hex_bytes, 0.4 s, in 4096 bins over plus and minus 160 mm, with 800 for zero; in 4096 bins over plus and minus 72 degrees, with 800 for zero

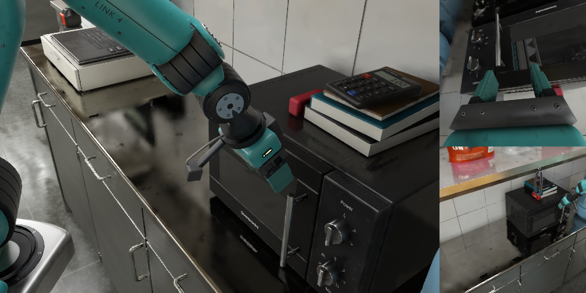R 82 411 569, 43 87 25, -50 0 87, 62. Camera 682, 0 54 84, 100 0 0

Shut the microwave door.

86C7F26A18008007FF002
